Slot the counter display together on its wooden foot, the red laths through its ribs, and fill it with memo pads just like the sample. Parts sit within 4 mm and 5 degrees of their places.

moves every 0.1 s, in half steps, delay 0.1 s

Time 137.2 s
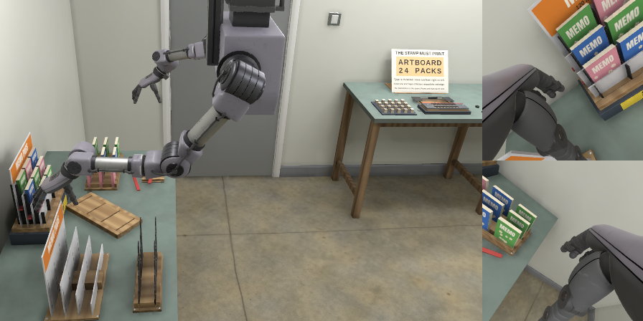C530 R399734792500600500401500488096t515488623i526605624m505606625r484606622l460602603e479652750 L353747592500600500599500512096t515512623i526395624m505394625r484394622l460398603e457689575

hold
L500500498
L498500490498496504500
L494502474496490508500
L493504456492486512500
L491502440490482518500
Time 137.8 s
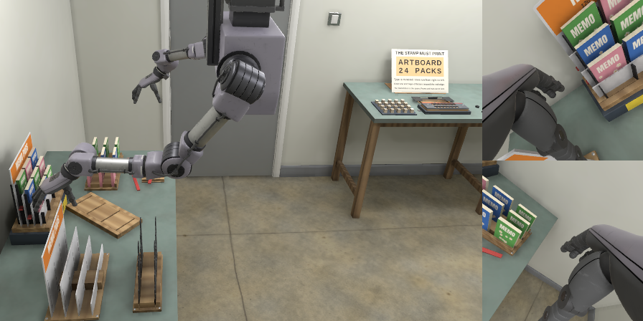C530 R399734792500600500401500488096t515488623i526605624m505606625r484606622l460602603e479652750 L353747589497600499599503515096t515512623i526395624m505394625r484394622l460398603e458690574

L491500424488478524500
L491496412486476530500
L493486402484476538500
L497476396482478544500
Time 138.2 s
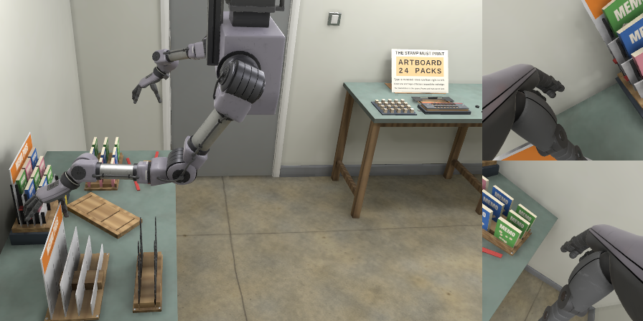C530 R399734792500600500401500488096t515488623i526605624m505606625r484606622l460602603e479652750 L350747573481598488593521529096t515512623i526395624m505394625r484394622l460398603e462693571

L503464394481482548500
L501448394481490552500t498496501
L507438404479498554500t499492503
L517430420479508552500t499485506
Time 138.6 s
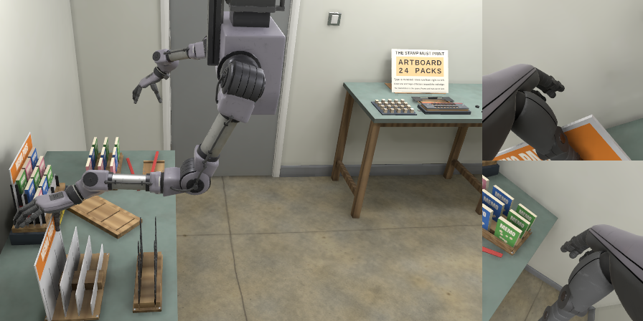C530 R399734792500600500401500488096t515488623i526605624m505606625r484606622l460602603e479652750 L350739550452583472575555536096t515524618i526395624m505394625r484394622l460398603e473698565

L519420436479520552500t499481507
L504396462485532550500t500478508
L488362488487544548500t501475509
L482338504483552544500t503471510e504498460
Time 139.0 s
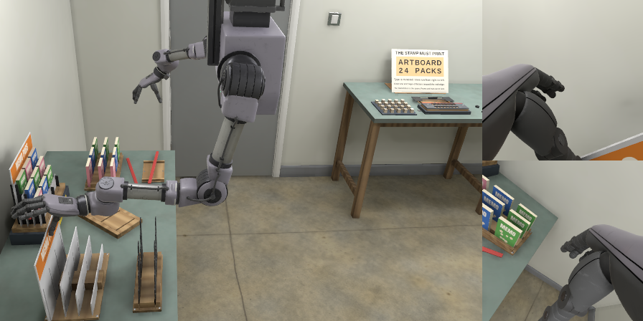C530 R399735792500600500401500488096t515488623i526605624m505606625r484606622l460602603e479652750 L354723538423557473554582519096t513527617i526395624m505394625r484394622l460398603e486702557

L492348514478556530500t502487504e498496460
L518380520474556510500t501505499
L530402514472548494500t500511497
L536430504472538482500
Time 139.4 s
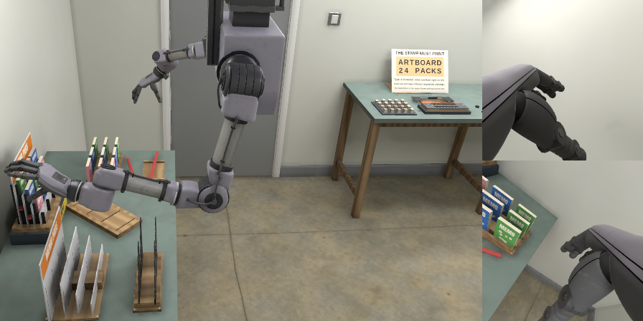C530 R399734792500600500401500488096t515488623i526605624m505606625r484606622l460602603e479652750 L353692541408538502537592487094t515503625i526395624m505394625r484394622l460398603e486701547

L542450490472526472500
L542464472476510466500
L544468461478498464500t500501500
L545470451482486464500
